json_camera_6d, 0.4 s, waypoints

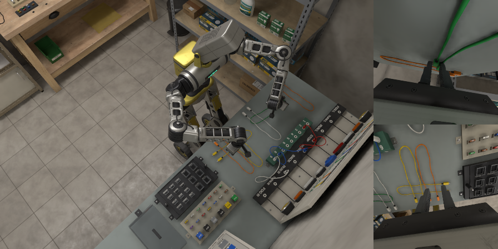R 256 140 1528, 5 45 89, -70 65 -28, 28. L 608 -150 1827, 52 -17 83, -73 -60 33, 19. Base. Camera 2469, -5 -44 -89
{"right": {"position": [0.256, 0.140, 1.528], "rotation": [0.708, 0.616, -0.345, -0.704, 0.650, -0.285], "gripper": 0.028}, "left": {"position": [0.608, -0.150, 1.827], "rotation": [-0.445, 0.781, 0.438, -0.726, -0.601, 0.334], "gripper": 0.019}, "base": [0.000, 0.000, 0.000]}

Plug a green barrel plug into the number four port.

{"right": {"position": [0.256, 0.140, 1.528], "rotation": [0.708, 0.616, -0.344, -0.704, 0.650, -0.286], "gripper": 0.028}, "left": {"position": [0.610, -0.150, 1.830], "rotation": [-0.449, 0.783, 0.430, -0.726, -0.601, 0.335], "gripper": 0.000}, "base": [0.000, 0.000, 0.000]}
